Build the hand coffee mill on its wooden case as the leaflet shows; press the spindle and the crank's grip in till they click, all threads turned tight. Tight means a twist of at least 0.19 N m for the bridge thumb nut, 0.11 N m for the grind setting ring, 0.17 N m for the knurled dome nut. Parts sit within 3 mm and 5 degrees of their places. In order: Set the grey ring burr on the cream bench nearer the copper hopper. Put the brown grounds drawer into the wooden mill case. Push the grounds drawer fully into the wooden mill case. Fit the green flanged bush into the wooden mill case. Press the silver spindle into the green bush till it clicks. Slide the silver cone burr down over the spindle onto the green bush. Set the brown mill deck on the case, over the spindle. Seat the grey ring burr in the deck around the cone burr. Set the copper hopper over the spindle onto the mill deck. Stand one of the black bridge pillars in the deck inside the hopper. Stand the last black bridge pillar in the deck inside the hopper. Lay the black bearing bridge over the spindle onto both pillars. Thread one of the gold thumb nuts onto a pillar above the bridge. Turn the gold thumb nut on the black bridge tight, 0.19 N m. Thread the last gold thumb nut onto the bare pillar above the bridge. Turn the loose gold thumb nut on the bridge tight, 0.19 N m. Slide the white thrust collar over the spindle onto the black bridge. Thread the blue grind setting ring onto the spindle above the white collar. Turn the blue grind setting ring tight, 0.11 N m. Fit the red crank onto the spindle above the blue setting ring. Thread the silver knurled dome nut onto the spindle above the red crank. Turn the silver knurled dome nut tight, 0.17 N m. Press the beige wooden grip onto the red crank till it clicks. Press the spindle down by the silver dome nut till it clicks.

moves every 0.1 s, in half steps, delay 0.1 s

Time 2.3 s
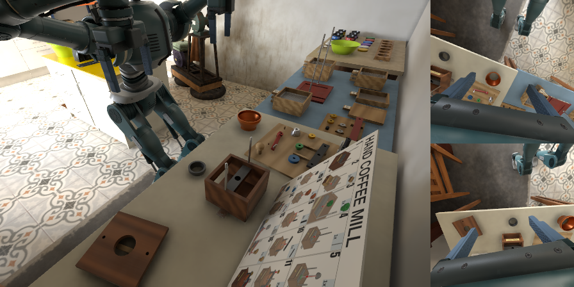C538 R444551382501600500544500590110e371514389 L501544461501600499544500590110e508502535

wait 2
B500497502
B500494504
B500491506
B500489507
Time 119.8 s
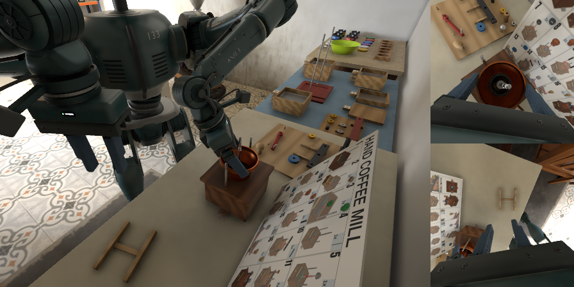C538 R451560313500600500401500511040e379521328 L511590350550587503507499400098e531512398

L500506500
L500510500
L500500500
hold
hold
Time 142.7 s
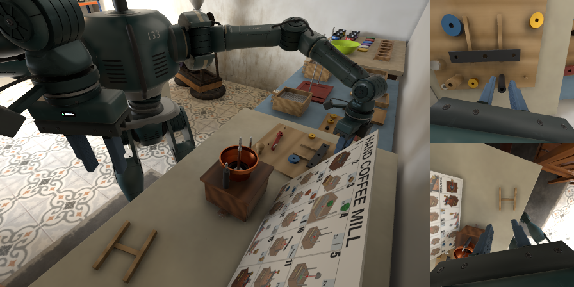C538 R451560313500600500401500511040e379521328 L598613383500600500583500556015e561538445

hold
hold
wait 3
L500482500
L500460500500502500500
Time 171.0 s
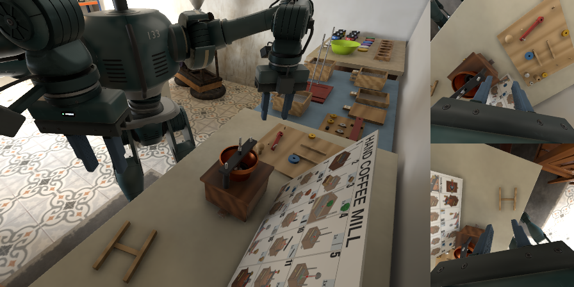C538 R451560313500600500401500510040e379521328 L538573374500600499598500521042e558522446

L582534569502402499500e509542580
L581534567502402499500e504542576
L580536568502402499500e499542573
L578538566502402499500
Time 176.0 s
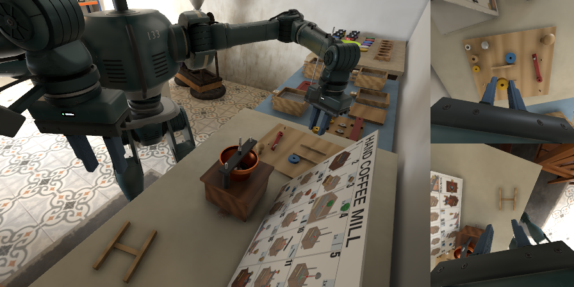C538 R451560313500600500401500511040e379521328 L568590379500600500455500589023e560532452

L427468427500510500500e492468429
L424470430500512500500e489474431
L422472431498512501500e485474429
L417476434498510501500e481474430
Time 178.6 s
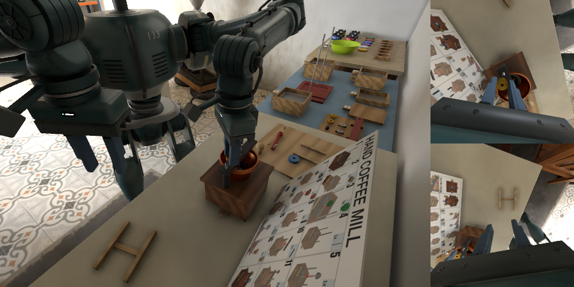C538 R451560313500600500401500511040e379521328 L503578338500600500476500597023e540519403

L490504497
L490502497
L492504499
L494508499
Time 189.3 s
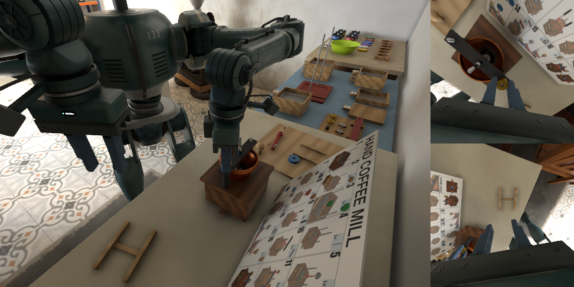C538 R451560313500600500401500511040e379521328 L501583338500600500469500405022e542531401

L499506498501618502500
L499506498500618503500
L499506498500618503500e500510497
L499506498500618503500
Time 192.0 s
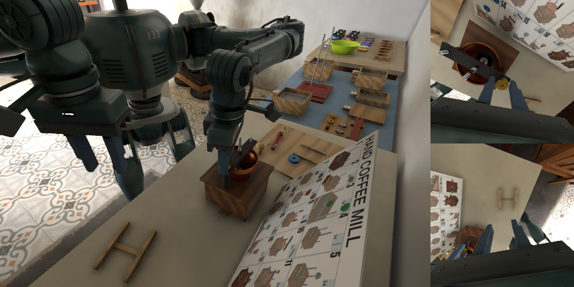C538 R451559313500600500401500510040e379521328 L501583338500600500489499401031e542531401

L500500500502382499500
L500500500502382499500
L500500500499382498500e498488501
L502500499500382500500
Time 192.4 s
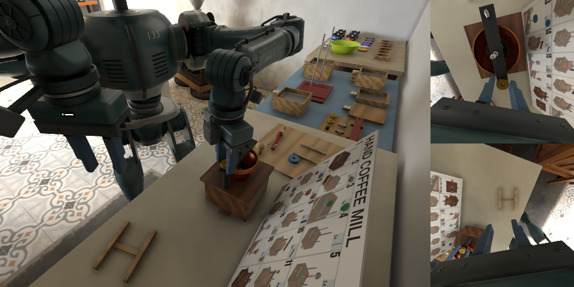C538 R451560313500600500401500511040e379521328 L501583338500600500566500425031e542529401

L500500500500384500500
L500500500502384499500e496490498
L500500500502384499500
L500498500500382497500e496482501
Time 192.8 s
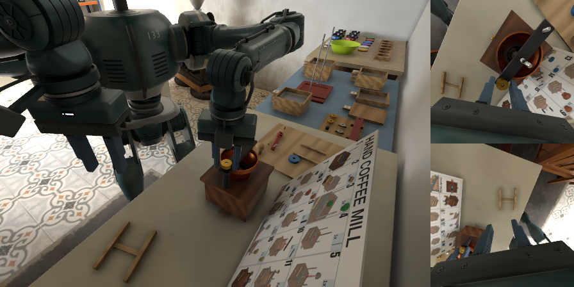C538 R451560313500600500401500511040e379521328 L501583338500600500600500499031e541527401

L500500500499382498500
L500500500500384500500
L500502500500382500500e498490501
L502500499502382499500
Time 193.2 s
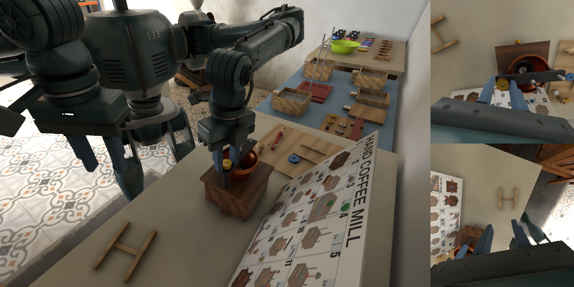C538 R451560313500600500401500510040e379521328 L501583338500600500568500573031e541525402

L500498500502382499500
L500500500500384500500e496484501
L500500500499384498500
L500500500500390497469
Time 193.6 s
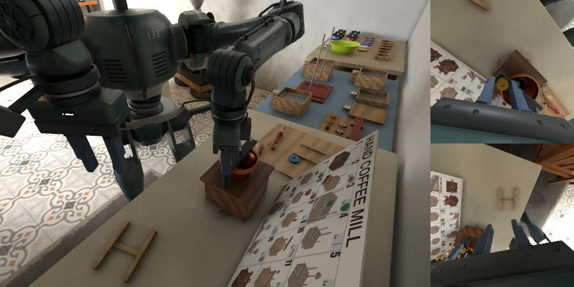C538 R451560313500600500401500511040e379521328 L501583338500600500491500600031e540522402

L498500501502428499500
hold
hold
L502500499500508500500
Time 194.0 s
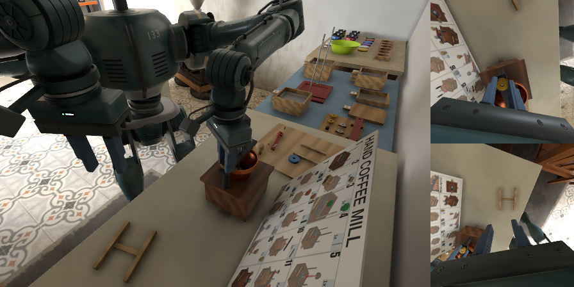C538 R451560313500600500401500511040e379521328 L501583338500600501460499592022e539521402

L502502499498546501500
L500504500498588501500e503508500
L500504500498612501500
L500504500501618502500
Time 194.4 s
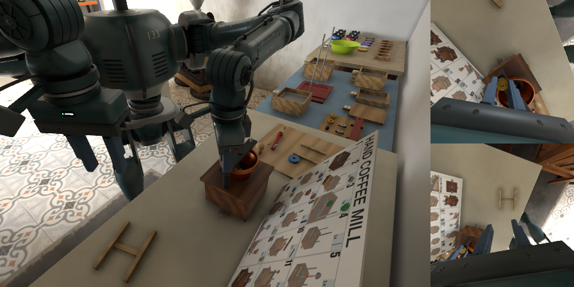C538 R451560313500600500401500511040e379521328 L501583338500600500510500599022e540522402

L500504500500620503500e503514498
L500504497500620503500
L499504498500618503500
L499506498500618503500e503516498
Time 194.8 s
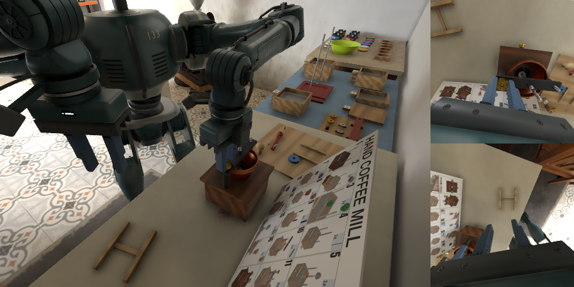C538 R451559313500600500401500511040e379521328 L501583338500600500581500559022e541525401

L499506498500618503500
L499506498500618503500
L499506498500618503500e502512499
L499506498500620503500
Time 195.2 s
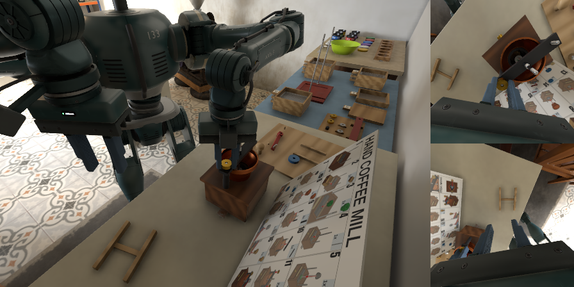C538 R451560313500600500401500511040e379521328 L501583338501600500595500470022e541528401

L499506498500620503500
L499506498500618503500e502510499
L499506498500618503500
L497506500500618503500
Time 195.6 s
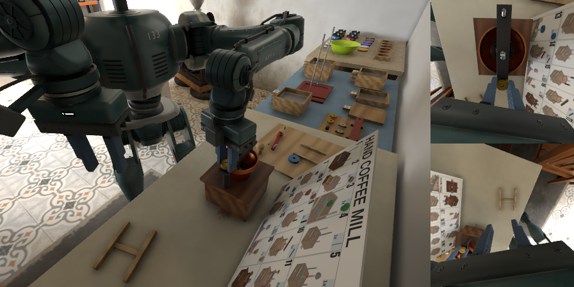C538 R451559313500600500401500511040e379521328 L501583338501600500551499414022e542529401

L497506500501620504500e502510499
L497506500502620503500
L497506500501618502500
L497506500501618502500
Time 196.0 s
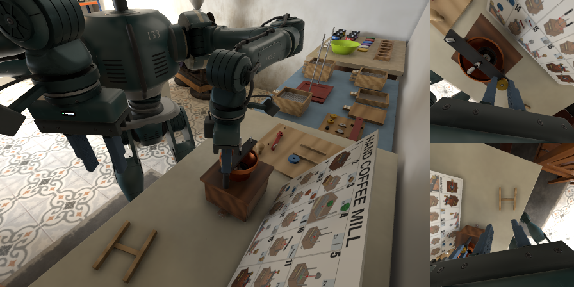C538 R451559313500600500401500510040e379521328 L501583338500600500470500405022e542531401

L497506500501620502500e500506500
L498506501501620502500
L498506501501618502500
L498506501502618503500
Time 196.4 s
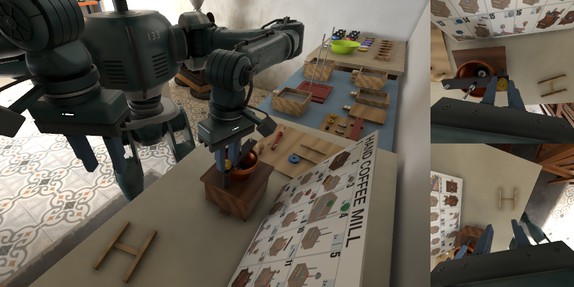C538 R451560313500600500401500511040e379521329 L501583338501600499409500458022e542533401

L498504501502618503500e499508496
L498502501501612502500
L498502501501574502500
hold
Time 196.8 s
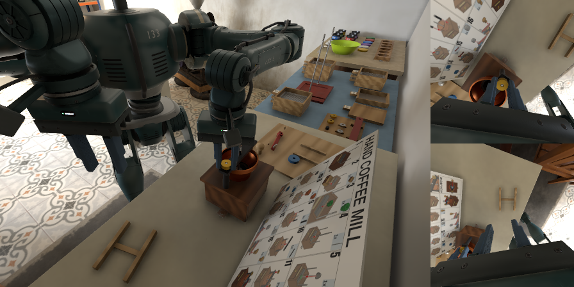C538 R451560313500600500401500511040e379521328 L501583338501600500405501531022e542534400

hold
hold
L500502500501500502510
L500502500501500502509
L500500500
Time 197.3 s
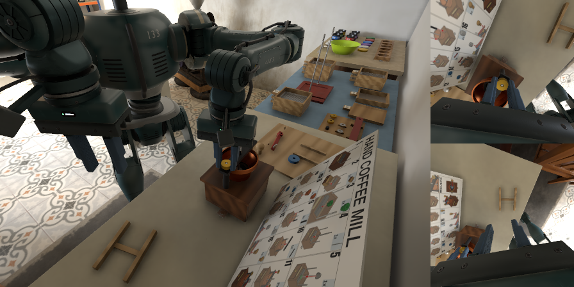C538 R451560313500600500401500511040e379521328 L501584338500600500405500531029e542534400

hold
L500498500500474500500
L500500500500430500500e500490503
L500500500499396498500
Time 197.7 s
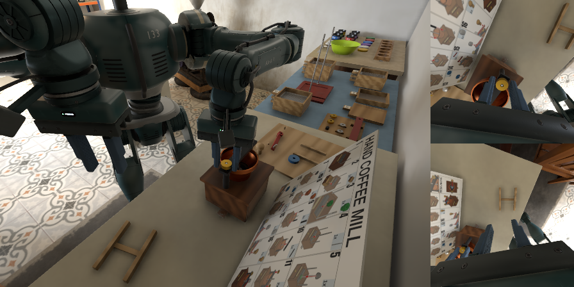C538 R451560313500600500401500511040e379521328 L501583338500600500402500519031e542534401

L500500500500386497500
L500500500502384499500
L500500500500382500500e501492502
L500500500499382498500
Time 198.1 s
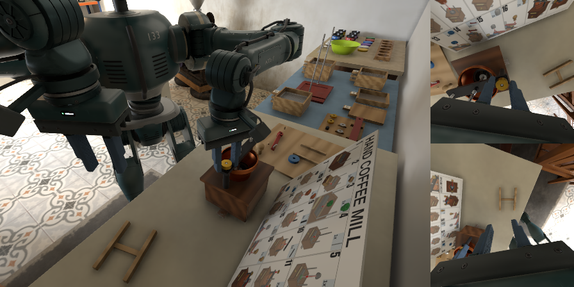C538 R451559313500600500401500510040e379521329 L501583338500600500419500442031e542533401

L500500500500382497500
L500502500502384499500e498490501
L500500500500384500500
L500498500499384498500
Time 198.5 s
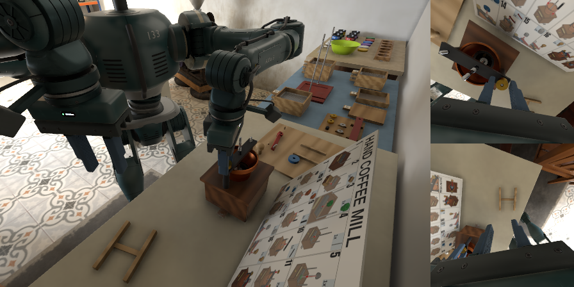C538 R451560313500600500401500511040e379521328 L501584338500600500489500401031e542531401

L498500501502382499500e498490501
L500500500502382499500
L500500500502382499500
L500500500500384500500e500488503
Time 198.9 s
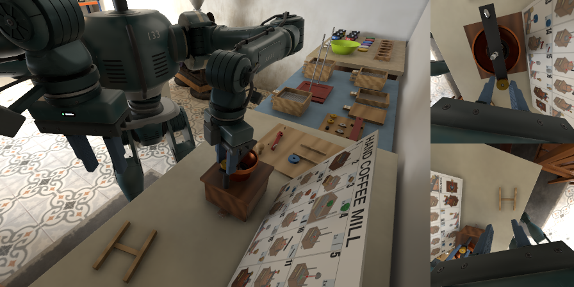C538 R451560313500600500401500511040e379521328 L501583338500600500566500425031e541529401

L500500500499384498500
L500498500500384497500
L500500500502382499500
L502500499500382500500e498488501
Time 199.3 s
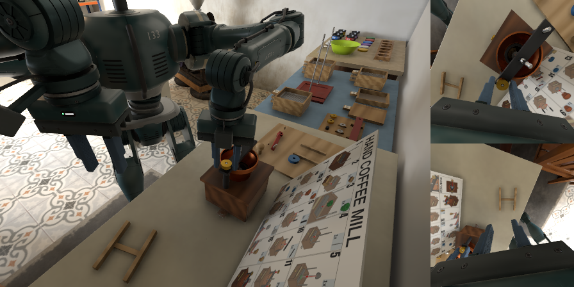C538 R451560313500600500401500510040e379521328 L501583338500600500600500509031e541527401

L500500500500382500500
L500500500500384500500
L500502500502384499500e496486501
L502500499500384497500
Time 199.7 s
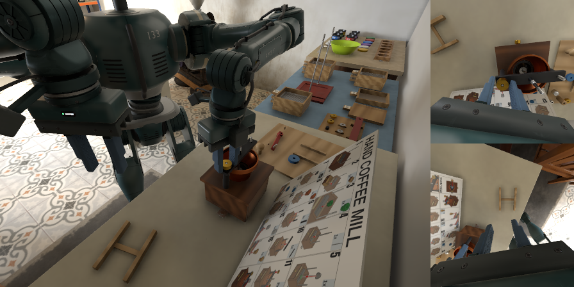C538 R451560313500600500401500511040e379521328 L501583338499600500568500573031e541525401

L500498500500382497500
L498500501500382500500e496484501
L500500500500382500500
L500500500500408500469
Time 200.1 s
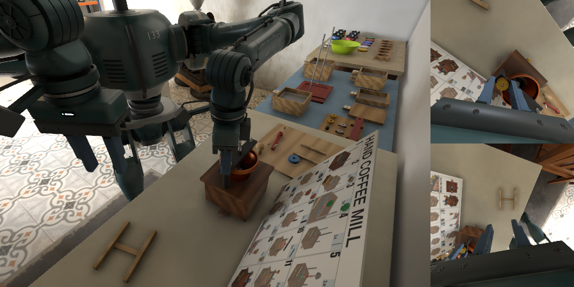C538 R451560313500600500401500511040e379521328 L501584338500600500491500600031e540521402

L500500500500454500500
L500500500500486500500
hold
L500500500500526500500
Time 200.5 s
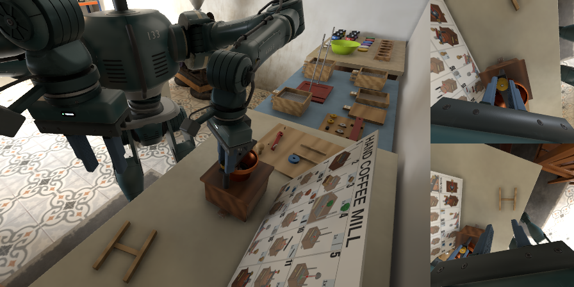C538 R451560313500600500401500510040e379521328 L501584338499600500460500592022e540521402

L500502500500570500500
L500504500500604500500e503514498
L499504498498616501500
L499504498498618501500e503514498
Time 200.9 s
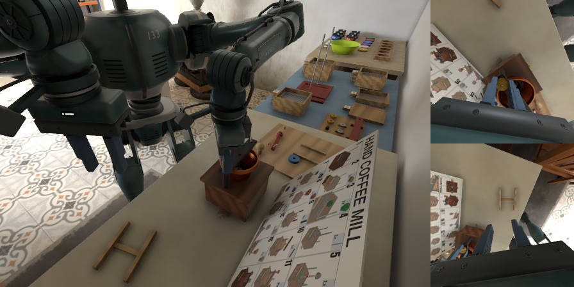C538 R451559313500600500401500510040e379521328 L501584338500600500512500599022e540523401

L499504498500618503500
L499504498500616503500e503510500
L499504498500618503500
L499504498500618503500
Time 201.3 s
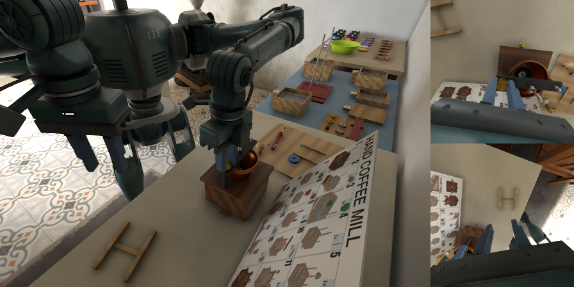C538 R451560313500600500401500511040e379521328 L501584338500600500581500558022e541526401

L499504498500618503500e504516499
L499504498500618503500
L499504498500618503500e503510500
L499504498500618503500
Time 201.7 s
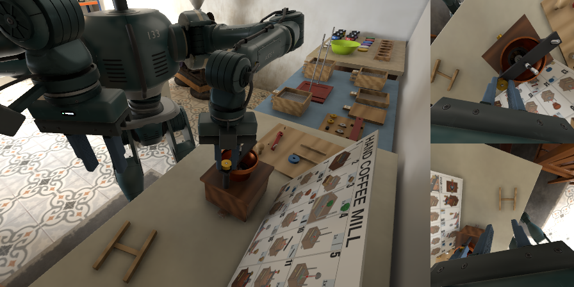C538 R451559313500600500401500510040e379521328 L501584338501600500598499478022e541528401

L499504498500618503500
L497504500500618503500e503510500
L497504500501618504500
L497504500501618504500
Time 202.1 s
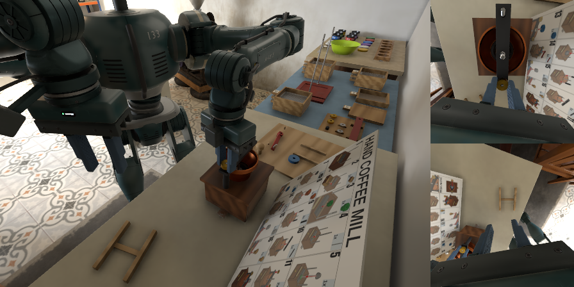C538 R451559313500600500401500511040e379521328 L501584338501600500549499413022e542530401

L497504500501618504500e500512497
L497504500501618502500
L497504500501616502500e500506500
L498504501501618502500
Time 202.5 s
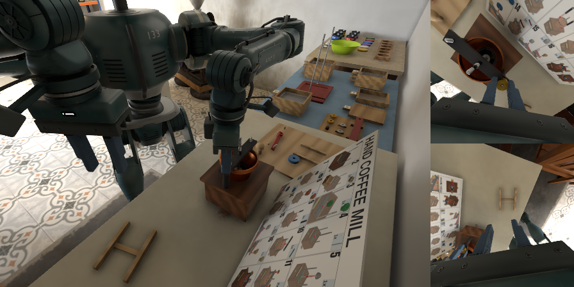C538 R451560313500600500401500511040e379521328 L501584338500600500469500405022e542532401

L498504501501618502500
L498504501501618502500e500508497
L498504501501618502500
L498504501502618503500
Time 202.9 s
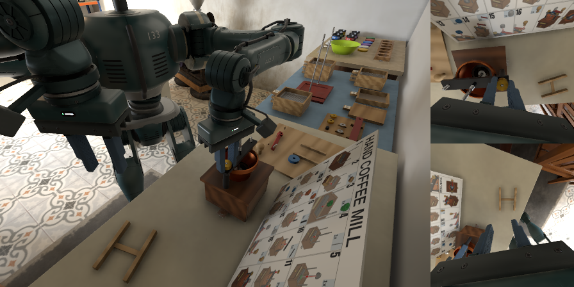C538 R451559313500600500401500510040e379520328 L501584338501600500409500460022e542533401

L498502501502618503500e499506498
L500500500501592502500
L500500500500548503500
hold
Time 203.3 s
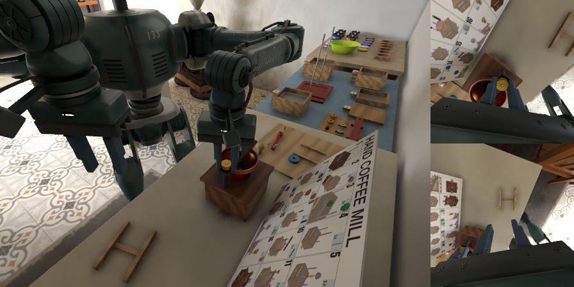C538 R451560313500600500401500511040e379521328 L501584338501600500404501529022e542534401

hold
hold
L500500500501500502510
L500500500501500502509
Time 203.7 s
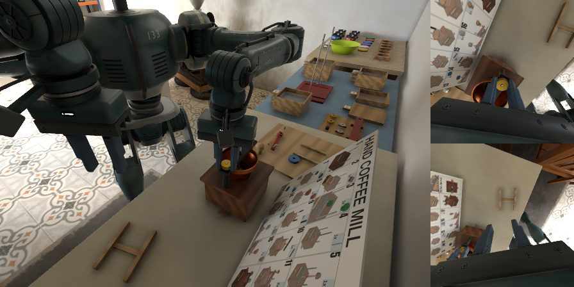C538 R451560313500600500401500511040e379521328 L501584338500600500405500532026e542534401

hold
hold
L500500500500474500500
L500500500500430500500
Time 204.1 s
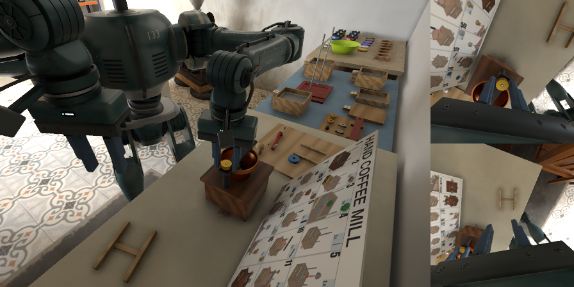C538 R451560313500600500401500510040e379521328 L501584338500600500403500526031e542534401

L500500500500396497500e500488503
L500500500500384497500
L498500501500384497500
L498500501500384500500
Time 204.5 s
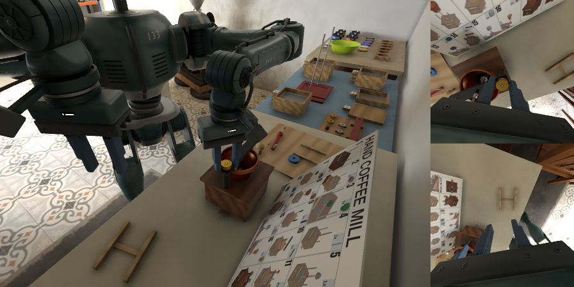C538 R451560313500600500401500511040e379521329 L501584338500600500413500450031e542533401

L500500500500384500500e501492502
L500500500500382500500
L500500500502382499500
L500502500502384499500e497490500
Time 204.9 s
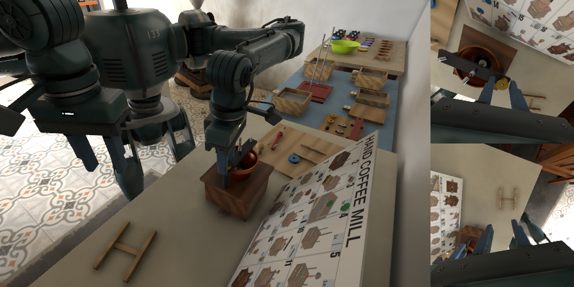C538 R451560313500600500401500511040e379521328 L501584338499600500478500402031e542532401

L500500500500384497500
L500498500500382497500
L500498500500382500500e498490501
L500500500500382500500
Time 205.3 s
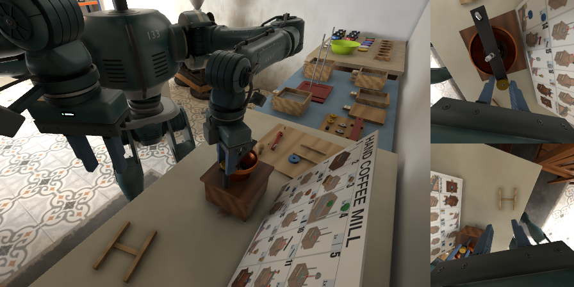C538 R451560313500600500401500511040e379521328 L501584338500600500558500419031e542530401

L500500500502384499500
L500500500502384499500e497488500
L500500500500382497500
L500500500499382498500
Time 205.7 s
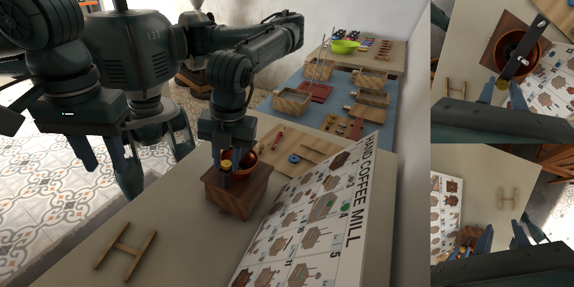C538 R451559313500600500401500510040e379521328 L501584338500600500599500488031e541527401

L500502500500382500500e498490501
L502500499500384500500
L500498500502384499500
L500500500502382499500e496486501
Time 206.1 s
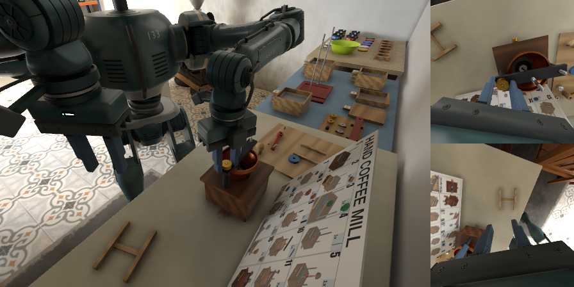C538 R451560313500600500401500511040e379521328 L501584338500600500568500573031e541525401

L500500500502382499500
L499500498499384498500
L500500500499384498500e496484501
L500500500499382498500
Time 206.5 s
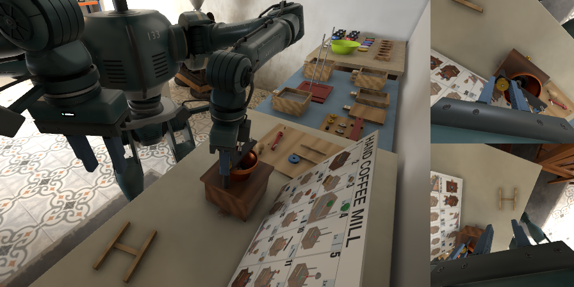C538 R451560313500600500401500511040e379521328 L501584338500600500502500600031e540522402

L500498500502408499469
L500500500500452500500
L500500500500486500500
hold
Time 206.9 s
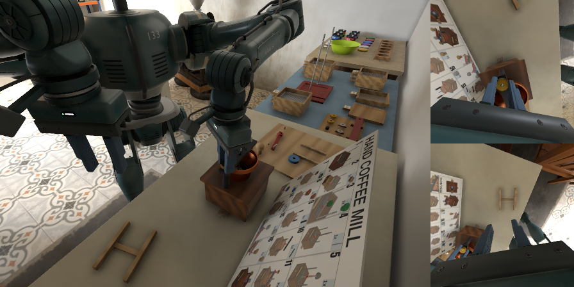C538 R451560313500600500401500511040e379521328 L501584338500600500460500592022e540521402

L500502500500524500500
L500504500500566500500
L500506500500598500500e503512498
L500506500500610503500
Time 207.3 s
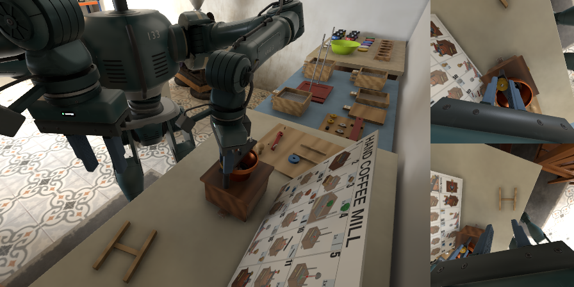C538 R451559313500600500401500510040e379521328 L501584338500600500498500600022e540523401

L500506500500612503500
L500506500500612503500e502510499
L499506498501612502500
L499506498500612500500
